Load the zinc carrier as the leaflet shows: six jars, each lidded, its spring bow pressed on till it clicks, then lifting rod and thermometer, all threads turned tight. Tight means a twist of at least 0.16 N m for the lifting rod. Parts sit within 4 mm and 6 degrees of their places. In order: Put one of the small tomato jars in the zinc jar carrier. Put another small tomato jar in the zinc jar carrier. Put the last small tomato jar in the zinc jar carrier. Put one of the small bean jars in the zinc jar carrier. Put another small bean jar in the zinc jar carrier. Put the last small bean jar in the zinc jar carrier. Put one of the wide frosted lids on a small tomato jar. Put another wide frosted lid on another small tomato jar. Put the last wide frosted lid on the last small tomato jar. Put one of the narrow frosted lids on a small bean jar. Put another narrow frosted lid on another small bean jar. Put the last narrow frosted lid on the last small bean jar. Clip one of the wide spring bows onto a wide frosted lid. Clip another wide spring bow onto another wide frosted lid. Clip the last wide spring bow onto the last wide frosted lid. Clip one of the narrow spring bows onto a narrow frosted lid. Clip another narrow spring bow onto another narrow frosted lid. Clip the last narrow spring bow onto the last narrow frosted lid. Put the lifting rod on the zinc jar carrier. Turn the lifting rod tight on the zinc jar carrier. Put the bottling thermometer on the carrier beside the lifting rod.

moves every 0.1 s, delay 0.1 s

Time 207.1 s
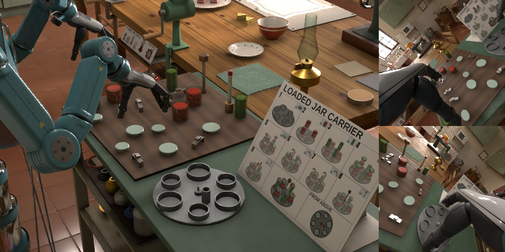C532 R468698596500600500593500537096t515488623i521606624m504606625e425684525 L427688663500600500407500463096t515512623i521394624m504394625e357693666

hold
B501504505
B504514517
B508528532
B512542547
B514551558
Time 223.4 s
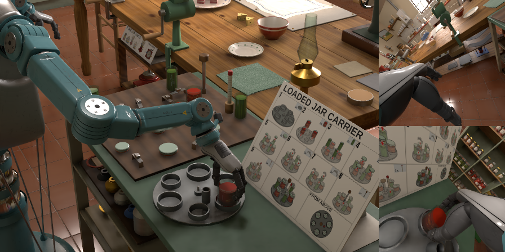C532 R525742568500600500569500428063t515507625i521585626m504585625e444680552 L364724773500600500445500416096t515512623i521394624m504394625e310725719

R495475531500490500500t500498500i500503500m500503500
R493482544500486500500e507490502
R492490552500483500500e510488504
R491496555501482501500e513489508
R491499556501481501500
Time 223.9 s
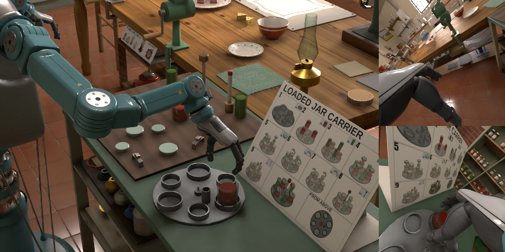C532 R522732585501600500582499442072t515504625i521590626m504590625e446675552 L364724773500600500445500416096t515512623i521394624m504394625e310725719

R491500556501481500500
R490501556500482500500
R491500556500482500500
R491500556501481500500
R491500556501481500500
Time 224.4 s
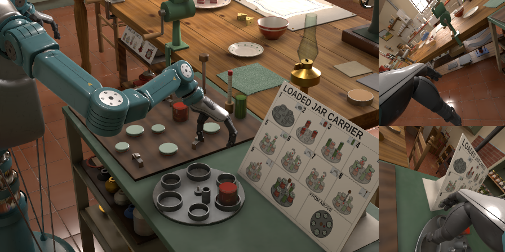C532 R517731614500600499596500472072t515503625i521590626m504590625e451680561 L364724773500600500445500416096t515512623i521394624m504394625e310725719

R490500556501482500500
R491500556500482500500
R491501556500482500500
R491501556501481500500
R491500555501481500500
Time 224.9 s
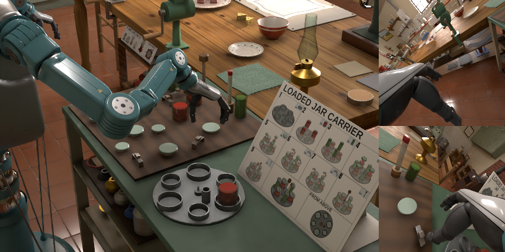C532 R512731646500600500600500508072t515503625i521590626m504590625e456693580 L364724773500600500445500416096t515512623i521394624m504394625e311725719

R490500555500482500500
R490500556500482500500
R491500556501482500500
R491500555501482500500
R491500555501481500500
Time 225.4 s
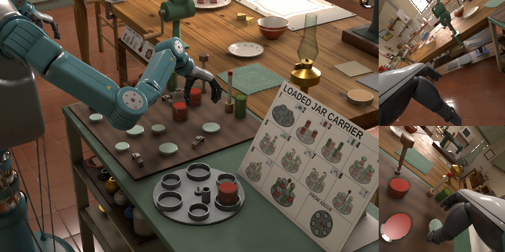C532 R508731673500600500593500537072t515503625i521590626m504590625e458697596 L364724773500600500445500416096t515512623i521394624m504394625e311725719

R491500555501482500500
R491501550501484500500
R492503544500486500500e500493532
R495506532500489500500
R497506520501493499500
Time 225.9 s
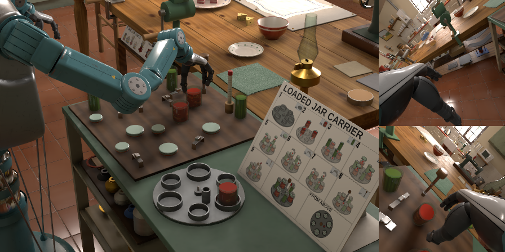C532 R503732699499600500577501563072t515503625i521590626m504590625e459695617 L364724773500600500445500416096t515512623i521394624m504394625e310725719

R498505510501496500500
hold
R500500500500500500500
hold
hold
